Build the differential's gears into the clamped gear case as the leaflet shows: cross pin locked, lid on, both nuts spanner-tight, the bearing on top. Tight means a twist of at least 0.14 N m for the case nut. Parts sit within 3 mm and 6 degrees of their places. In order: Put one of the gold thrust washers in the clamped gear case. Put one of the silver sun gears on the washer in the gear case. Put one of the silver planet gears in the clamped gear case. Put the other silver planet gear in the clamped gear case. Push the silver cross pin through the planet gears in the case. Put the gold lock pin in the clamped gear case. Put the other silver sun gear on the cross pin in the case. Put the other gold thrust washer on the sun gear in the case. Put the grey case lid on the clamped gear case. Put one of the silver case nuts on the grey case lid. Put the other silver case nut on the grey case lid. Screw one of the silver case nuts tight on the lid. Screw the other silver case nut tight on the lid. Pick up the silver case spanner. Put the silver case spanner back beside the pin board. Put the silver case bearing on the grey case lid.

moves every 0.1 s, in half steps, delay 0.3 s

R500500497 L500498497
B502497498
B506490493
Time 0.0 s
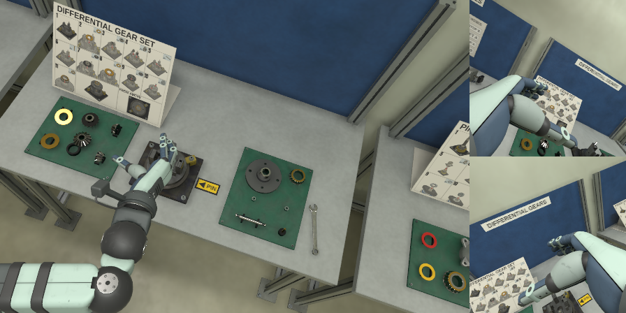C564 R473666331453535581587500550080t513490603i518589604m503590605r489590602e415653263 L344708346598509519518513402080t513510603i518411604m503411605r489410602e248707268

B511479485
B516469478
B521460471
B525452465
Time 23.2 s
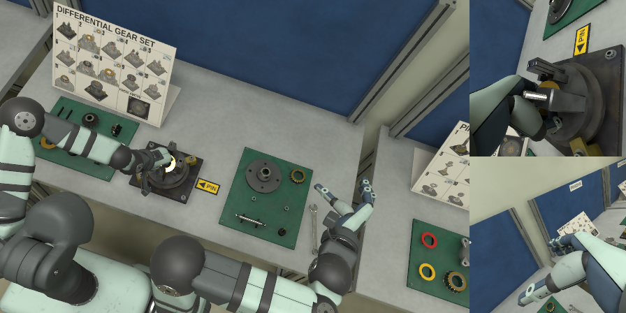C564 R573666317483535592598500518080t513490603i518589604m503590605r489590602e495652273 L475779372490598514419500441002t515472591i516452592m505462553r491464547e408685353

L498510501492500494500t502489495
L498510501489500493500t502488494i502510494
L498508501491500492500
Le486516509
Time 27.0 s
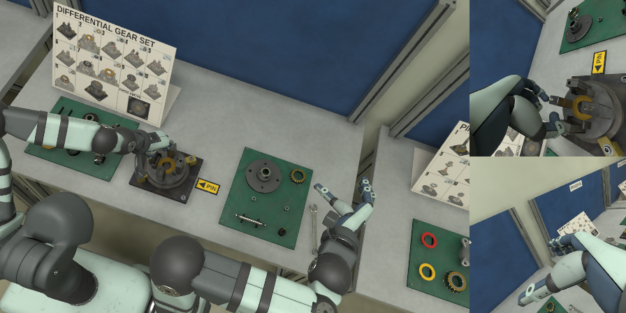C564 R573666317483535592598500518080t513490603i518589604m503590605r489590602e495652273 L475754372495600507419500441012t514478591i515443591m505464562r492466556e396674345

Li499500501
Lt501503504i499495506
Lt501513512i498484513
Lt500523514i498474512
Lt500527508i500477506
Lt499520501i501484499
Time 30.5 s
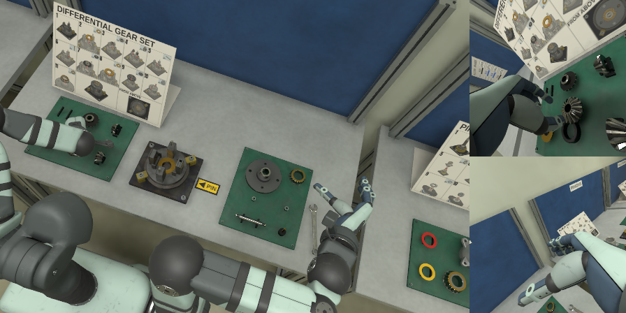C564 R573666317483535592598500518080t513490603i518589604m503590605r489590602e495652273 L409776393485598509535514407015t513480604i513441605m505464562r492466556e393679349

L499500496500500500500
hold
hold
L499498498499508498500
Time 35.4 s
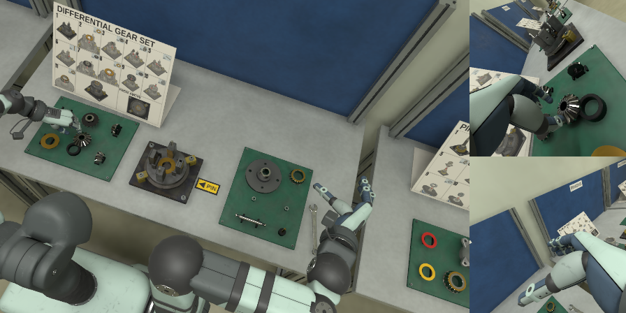C564 R572666317483535592598500518080t513490603i518589604m503590605r489590602e495653273 L402779398521598503402521495015t513480604i513441605m505464562r492466556e345703340

L506498494499464504500e475510475
L506498494499462504500e477510476
L506498494499462504500e483506480
L506498494499462504500
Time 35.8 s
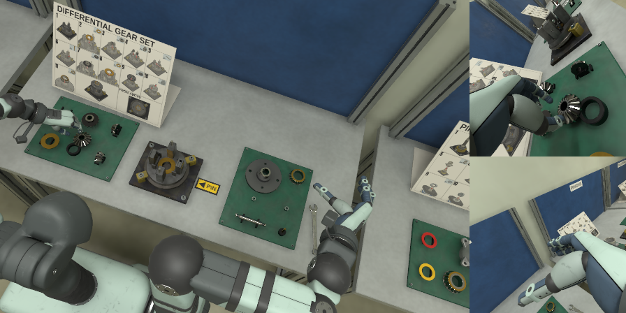C564 R572666317483535592598500518080t513490603i518589604m503590605r489590602e495653273 L403779398518598505404519477015t513480604i513441605m505464562r492466556e342703336

L506498494499462504500
L506498494499462504500
L507498496499464504500
L509498495499464504500
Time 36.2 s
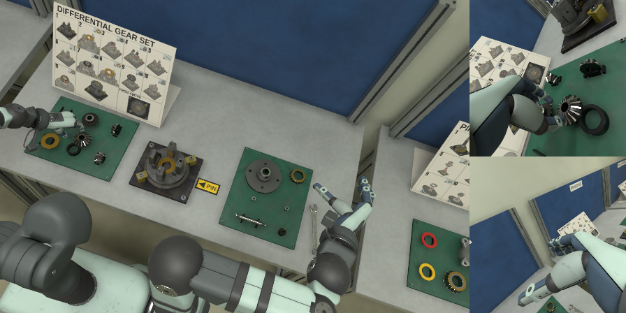C564 R572666317483535592598500518080t513490603i518589604m503590605r489590602e495652273 L404779397513599509414515451015t513480604i513441605m505464562r492466556e338705332

L509498495499462504500
L508498493499462504500
L506498494499462504500
L506498494499462504500
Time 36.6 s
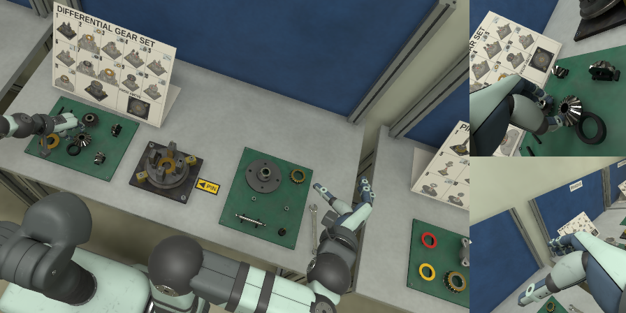C564 R572666317483535592598500518080t513490603i518589604m503590605r489590602e495652273 L406779397507599511430513429015t513480604i513441605m505464562r492466556e339702332

L507498496499464504500
L509498495499464504500
L509500495497462505500e560462535
L507500496497462503500
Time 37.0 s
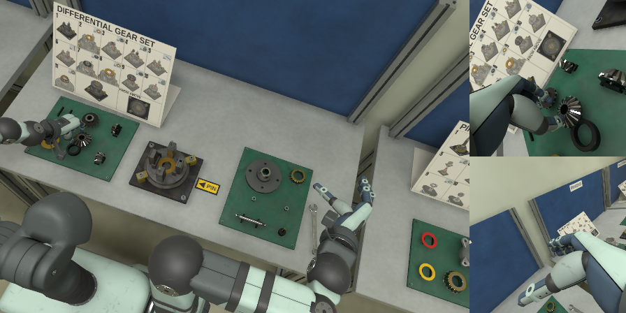C564 R572666317483535592598500518080t513490603i518589604m503590605r489590602e495652273 L407779396500599511455510411015t513480604i513441605m505464562r492466556e346695336

L507498496499462503500
L506498494499460504500
L507498496499460504500
L507498496499462504500
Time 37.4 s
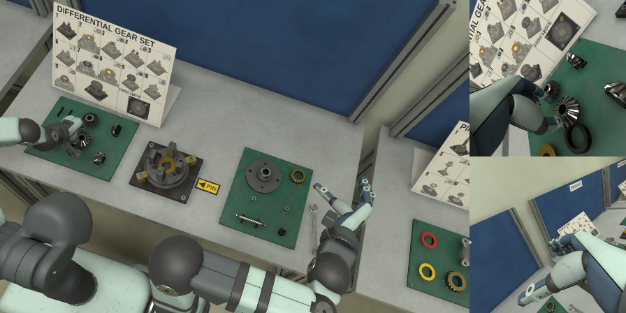C564 R572666318483535592598500518080t513490603i518589604m503590605r489590602e495653273 L408779395495600508481507402015t513480604i513441605m505464562r492466556e359688343

L505498496499462504500
L505498496499462504500
L505498496499466504500
L505500496499474503500
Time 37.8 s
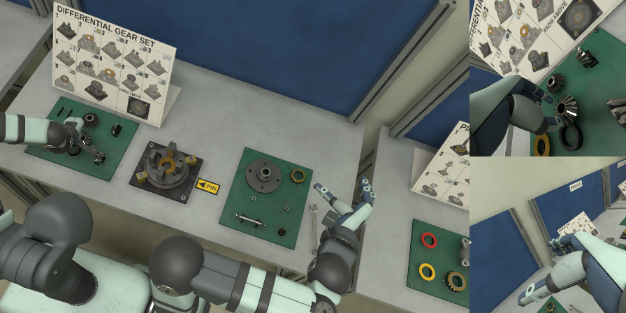C564 R573666317483535592598500518080t513490603i518589604m503590605r489590602e495653273 L409779395490599506506507400015t513480604i513441605m505464562r492466556e378682349

L503500497501482502500
L499500498500492500500
hold
hold
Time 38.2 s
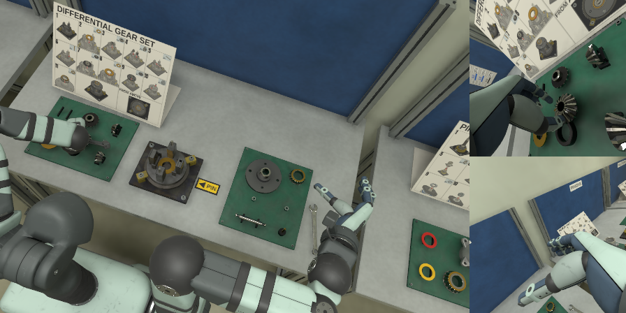C564 R573666317483535592598500518080t513490603i518589604m503590605r489590602e495653273 L410779394486599503529507404015t513480604i513441605m505464562r492466556e389681351

hold
L499498498
hold
L497498499500508500500
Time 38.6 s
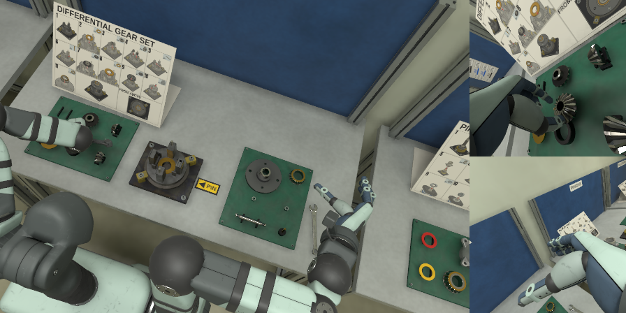C564 R573666317483535592598500518080t513490603i518589604m503590605r489590602e495653273 L410779394487599502529506405015t513480604i513441605m505464562r492466556e389681351

L496498499499518498500
L493500498501526497500
L494500500501532496500
L492500501501538496500
L492500501501538496500e410522482
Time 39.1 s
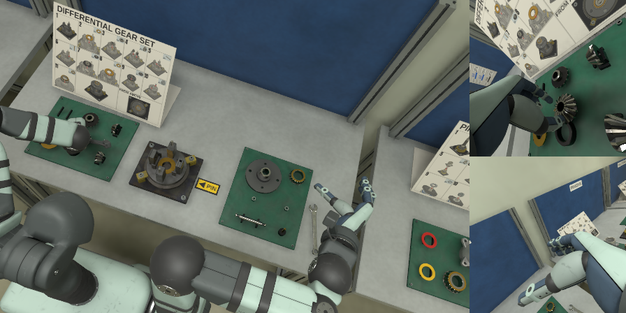C564 R573666317483535592598500518080t513490603i518589604m503590605r489590602e495653273 L410779395488599503521506402015t513480604i513441605m505464562r492466556e384681350

L492498501501538496500
L492498503501538496500
L492500503501538496500
L494500500501538496500
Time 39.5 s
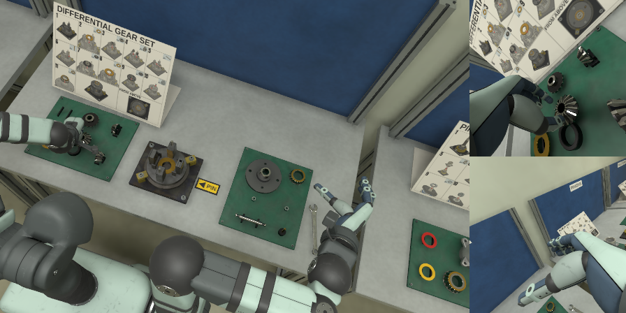C564 R573666317483535592598500518080t513490603i518589604m503590605r489590602e495653273 L408779395492599507491506401015t513480604i513441605m505464562r492466556e366685345

L494498500501540496500
L494498500501538497500
L492500503501538497500
L492500503501538496500
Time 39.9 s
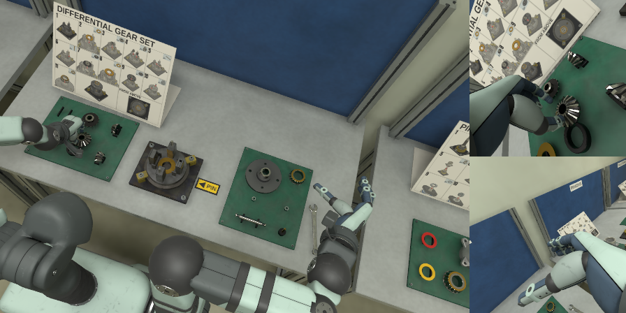C564 R572666317483535592598500518080t513490603i518589604m503590605r489590602e495653273 L407779396497600508468507406015t513480604i513441605m505464562r492466556e350692339

L494498500501538496500
L494498500501538496500
L494500502501538496500
L492500503501538496500
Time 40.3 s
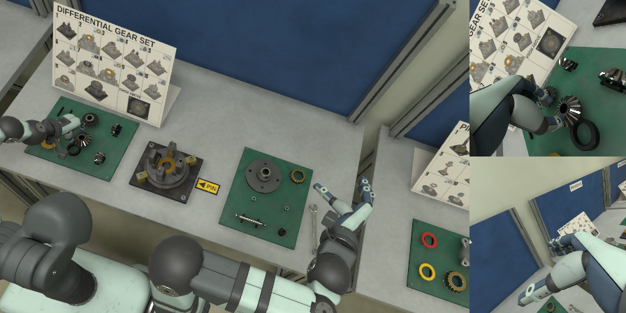C564 R572666317483535592598500518080t513490603i518589604m503590605r489590602e495653273 L406779397502600509443509418015t513480604i513441605m505464562r492466556e342699333

L492500501501538496500
L494498500501538496500
L494498502501538496500
L494498502501538497500
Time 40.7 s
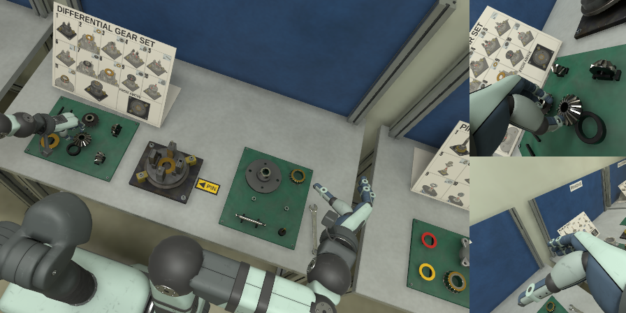C564 R572666317483535592598500518080t513490603i518589604m503590605r489590602e495653273 L404780397508599508423512438015t513480604i513441605m505464562r492466556e339703332

L494500502501538497500
L494498502501538496500
L494498502501536496500
L496498501499536496500
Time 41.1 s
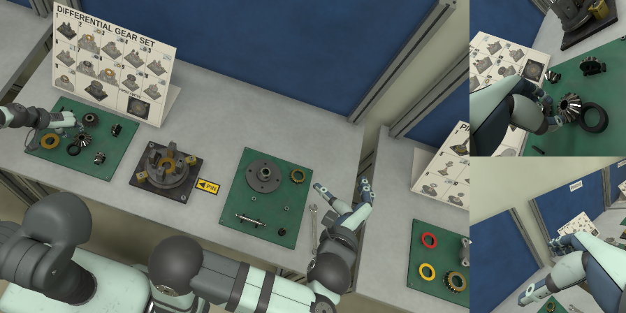C564 R572666317483535592598500518080t513490603i518589604m503590605r489590602e495653273 L403780398513599506409514462015t513480604i513441605m505464562r492466556e342702335

L496500501499530498500
L497500499501522497500
L499498498
hold
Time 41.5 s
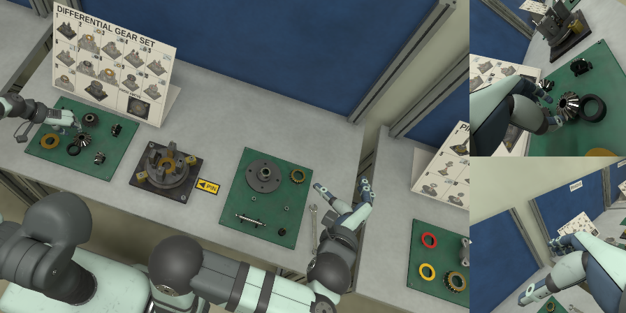C564 R572666317483535592598500518080t513490603i518589604m503590605r489590602e495653273 L402780399517599502402517488015t513480604i513441605m505464562r492466556e346702340

L501498497500500500500
hold
L501502497
L499514498
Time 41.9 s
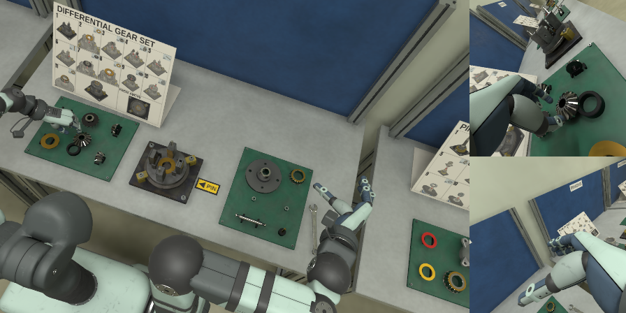C564 R572666317483535592598500518080t513490603i518589604m503590605r489590602e495653273 L402780399518598502402518495015t513480604i513441605m505464562r492466556e347702341

L499528498
L499532498
L501528497
L501526497
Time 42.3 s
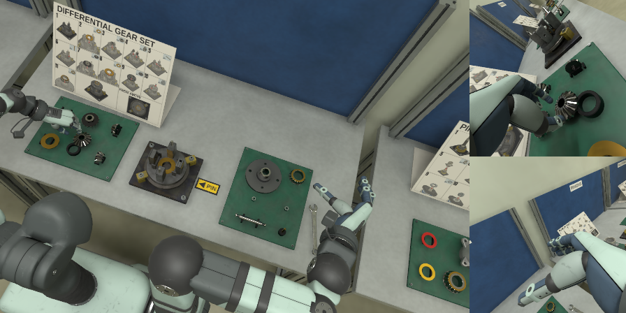C564 R572666317483535592598500518080t513490603i518589604m503590605r489590602e495653273 L402783399518598501402518495015t513480604i513441605m505464562r492466556e348703342

L498528494
L499516498
hold
hold
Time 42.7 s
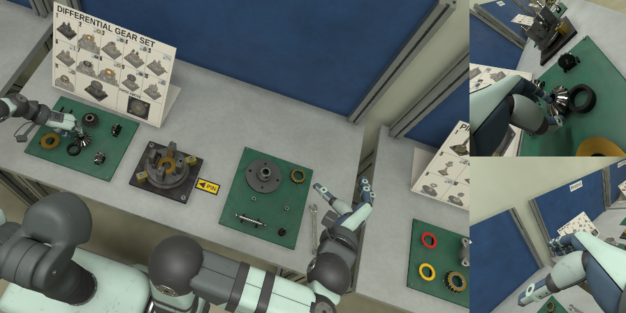C564 R572666317483535592598500518080t513490603i518589604m503590605r489590602e495653273 L402789399518598501402518495015t513480604i513441605m505464562r492466556e348706344

L501498497i500499501
Lt500499500i500500501
Lt500496500i500504500
Li500507499
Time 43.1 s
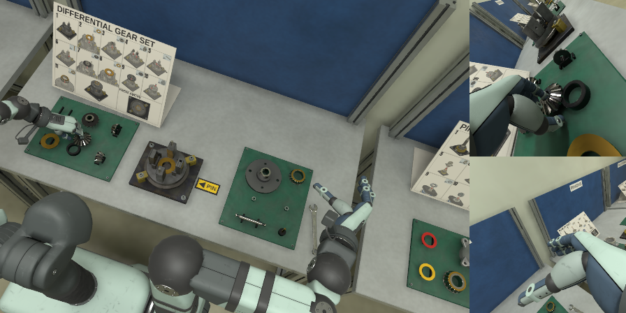C564 R572666317483535592598500518080t513490603i518589604m503590605r489590602e495653273 L402790399518598501402518495015t513480604i513441605m505464562r492466556e348707344

Lt500496500i500507499
Lt500496500i500502500
Li500499500
Lt500500499i500502500
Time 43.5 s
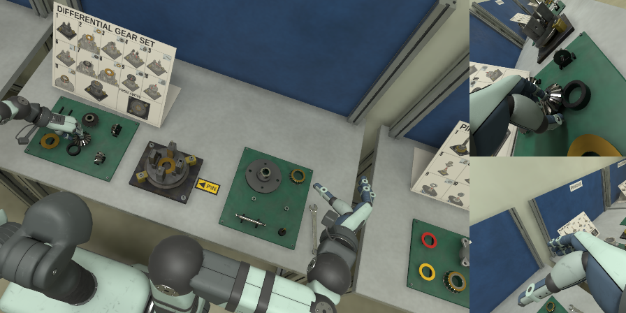C564 R572666317483535592598500518080t513490603i518589604m503590605r489590602e495653273 L402790399518598501402518495009t513477604i513445605m505464562r492466556e349707344

Lt500497499i501507498m500500499r500500498
Lt500496499m500500497
Lt501494499r500500497
Lm500500497
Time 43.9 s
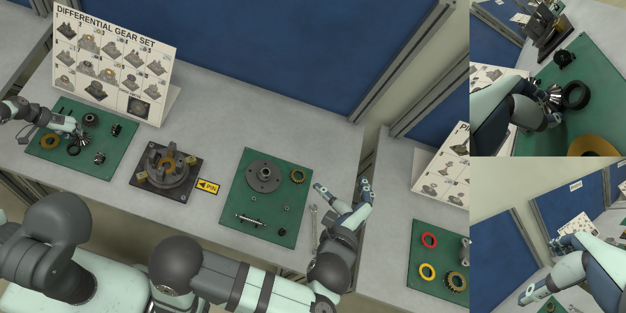C564 R572666317483535592598500518080t513490603i518589604m503590605r489590602e495653273 L402790399518598501402518495008t513476604i513445605m505464562r492466556e348707344

Lm500500497r500500498
Lr500500498
L501496497t500494499i500506499m500500497r500500498
L501490497r500500498
L501482497t501493498m500500498r500500498
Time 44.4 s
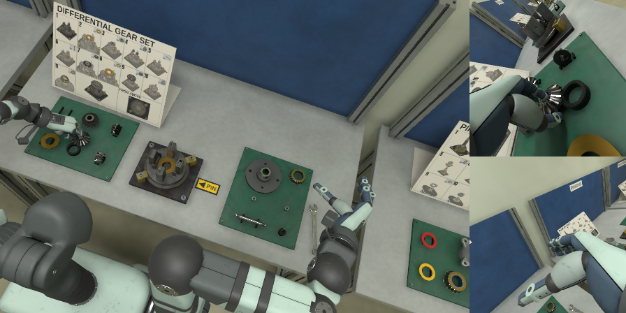C564 R572666317483535592598500518080t513490603i518589604m503590605r489590602e495653273 L402790399518598501402518495007t513475604i513447605m505464558r492466552e348707344

L501478497t501492498i501508498m500499498r500500498e496496495
L503476497r500499498e494496494
L509464495500498500500t500497499i501504499
L518450492500496500500t500495499i501506499
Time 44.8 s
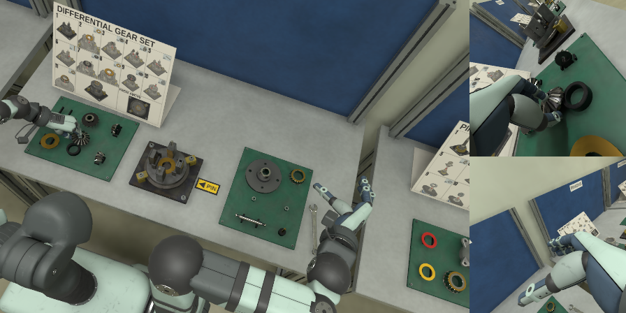C564 R572666318483535592598500518080t513490603i518589604m503590605r489590602e495653273 L402788399518598501402518495002t513471603i513450605m505464555r492466550e348706343

L537432484501490502500t500494498i501507498r500499499
L557422475503486501500t500492498i501508497m500500499
L580428467504480501500t501490497i501509496
L592444461504476501500t501489496i501510496
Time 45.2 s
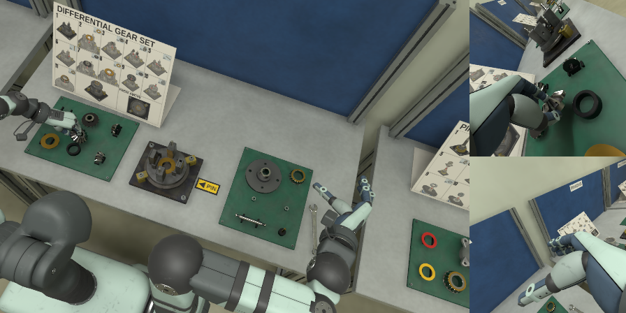C564 R572666318483535592598500518080t513490603i518589604m503590605r489590602e495652273 L406778398517599502402517491002t513471603i513450605m505463554r492465548e346701340

L598452459503474501500
L601454460503474501500
L601454460504474501500t501490497
L598456459504476501500e558450515
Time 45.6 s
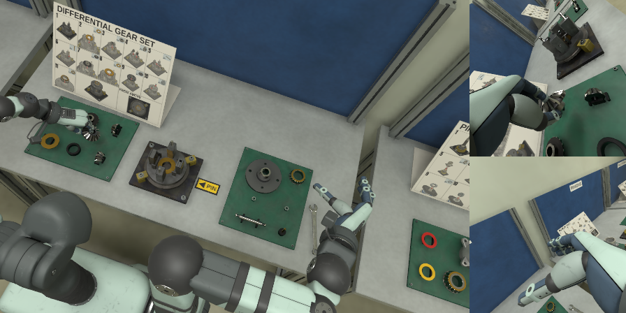C564 R572666317483535592598500518080t513490603i518589604m503590605r489590602e495652273 L424766391515599507405517475000t513470603i513452604m505463553r492464547e347694337

L599456456504474501500e575444515
L600464458503474501500e593438513
L602474458503474501500e615436510
L604486457504472501500e636440503
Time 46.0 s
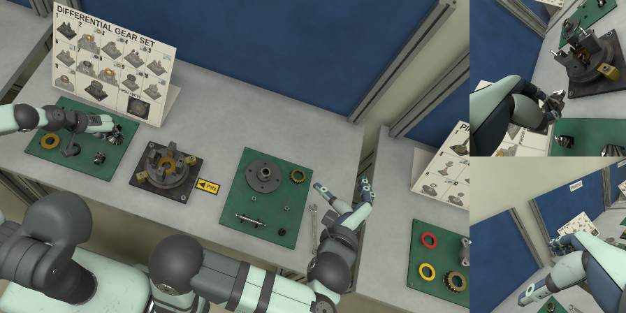C564 R572666318483535592598500518080t513490603i518589604m503590605r489590602e495652273 L445757383512598512411516458001t513470603i513452604m505463553r492464547e359683340

L606496457504472501500e650450495
L598504459504474501500e651466486
L566524472502482499500
L529538486502490499500
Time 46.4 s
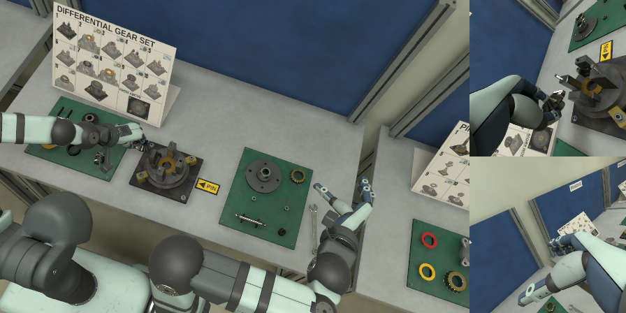C564 R573666317483535592598500518080t513490603i518589604m503590605r489590602e495652273 L467754375508598517420516442001t513470603i513452604m505463553r492464547e387670340

L501528497
L494510500
hold
hold
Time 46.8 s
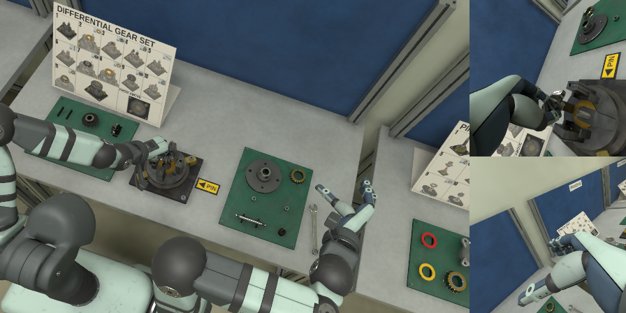C564 R573667317483535592598500518080t513490603i518589604m503590605r489590602e495652273 L477760371505598519426516435001t513470603i513452604m505463553r492464547e404670340

L499486496
L499474498
L497464499
L490458501501498497500
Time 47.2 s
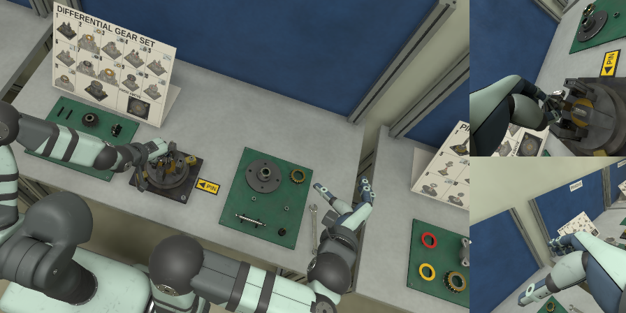C564 R573666317483535592598500518080t513490603i518589604m503590605r489590602e495652273 L476760371506598519426517435001t513470603i513452604m505463553r492464547e403669340

L463464514503494495500
L433474526506488492500
L411484536509482489500
L401492539510480486500
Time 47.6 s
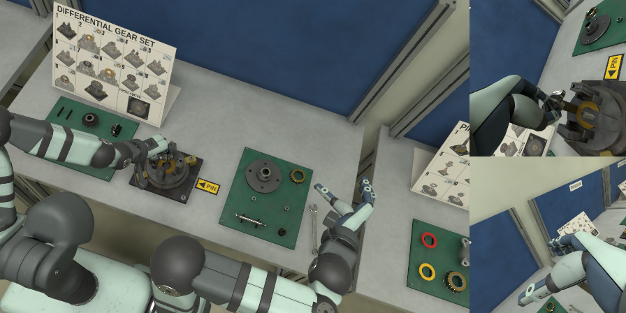C564 R573666317483535592598500518080t513490603i518589604m503590605r489590602e495652273 L473752372507598520427518434001t513470603i513452604m505463553r492464547e397666337

L402504541508482487500e404532509
L406516540509482489500t502490497e405544513
L409536537509482489500e411558519
L416552532510482491500e415572522
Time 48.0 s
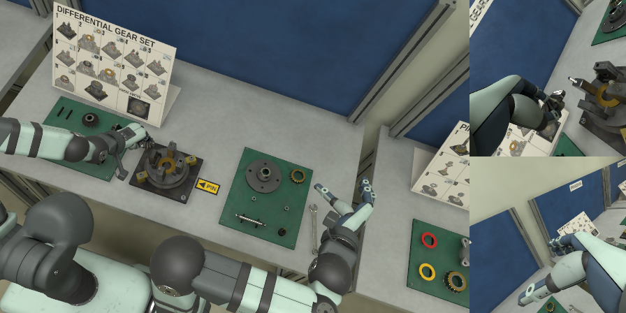C564 R573666317483535592598500518080t513490603i518589604m503590605r489590602e495652273 L456751380512596526437528427001t513470603i513452604m505463553r492464547e378669337

L420560533508484491500e411590519
L424562532507486489500e405606506
L424562532507484489500
L425562529508484491500
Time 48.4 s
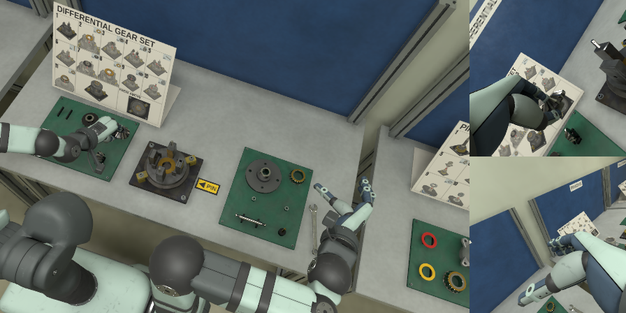C564 R573666317483535592598500518080t513490603i518589604m503590605r489590602e495653273 L438759388516593534449537422001t514470603i513452604m505463553r492464547e359685341

L436554523508488493500
L451546518506492494500
L470542510505494496500i502508497
L489540504
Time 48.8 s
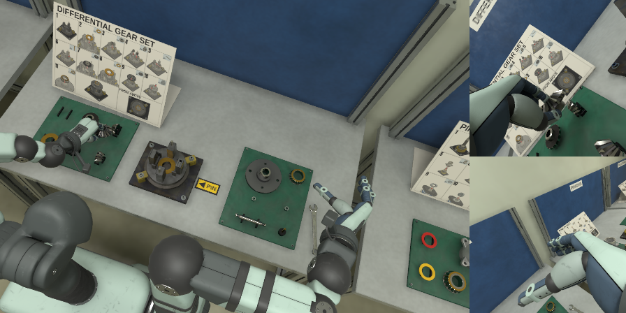C564 R572666318483535592598500518080t513490603i518589604m503590605r489590602e495652273 L422773395518590540461544419001t514470603i513452604m505463553r492464547e342707337

L500534500
L501530497
L501522497
L501512497
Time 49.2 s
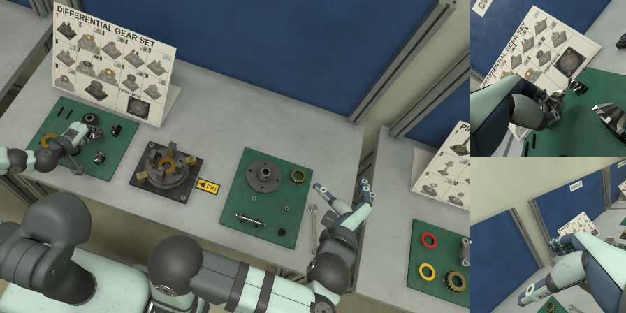C564 R572666317483535592598500518080t513490603i518589604m503590605r489590602e495652273 L416783398518589543465546418001t514470603i514451604m505463553r492464547e340714338

L501508497
L501508496
L501508497
L501508497
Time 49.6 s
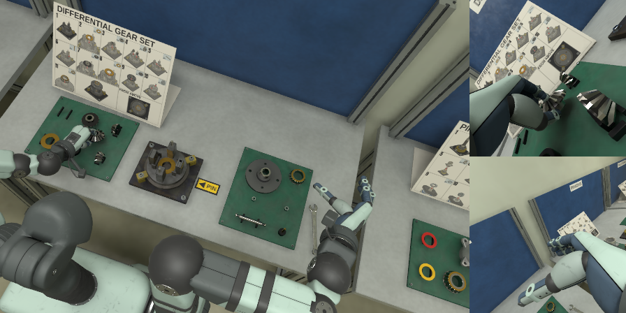C564 R572666318483535592598500518080t513490603i518589604m503590605r489590602e495652273 L416787398518589543465547419000t514470603i515451604m505463553r492464547e342716341

hold
hold
hold
L499500498t501495499i500505499
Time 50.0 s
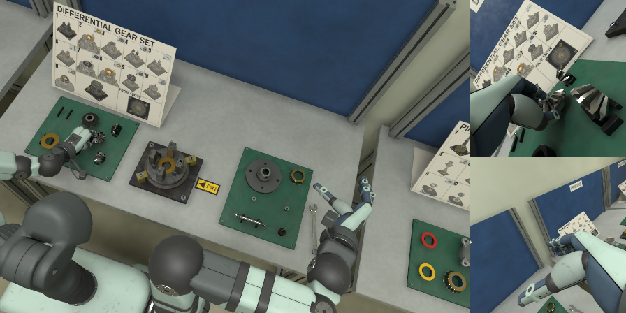C564 R572666317483535592598500518080t513490603i518589604m503590605r489590602e495652273 L416790398519588543465547419000t514470603i515452604m505463553r492464547e343717342

Lt500501500i500501500
Li500499500
hold
Lt500500499i500499500
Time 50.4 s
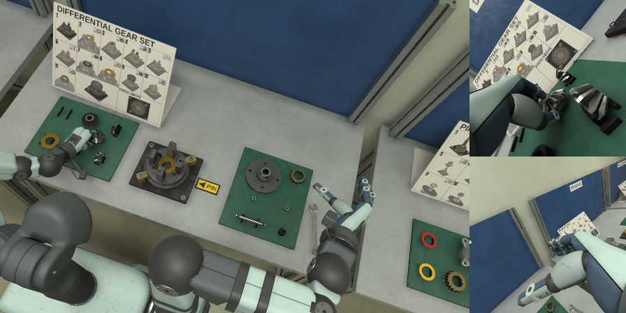C564 R572666317483535592598500518080t513490603i518589604m503590605r489590602e495652273 L416790398519588543465547419001t514471603i514451604m505463553r492464547e343717342

Lt500501500i500499500
Lt500505500i500494500
Lt499508501i499493501m500501504r500501504
Lt499509501i499493501m500500505
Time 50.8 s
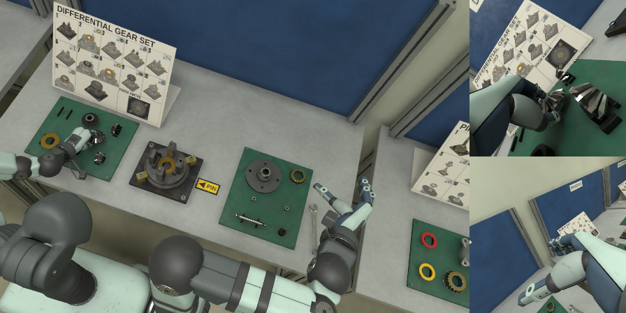C564 R572666317483535592598500518080t513490603i518589604m503590605r489590602e495652273 L416790398519588543465547419003t513472603i514450604m505463553r492464547e343717342

Lt499509501m500499506r500501505
Lt499509501i499496500m500500505r500501504
Lm500500504r500501504
L499502496t500508501i499497500m500501503
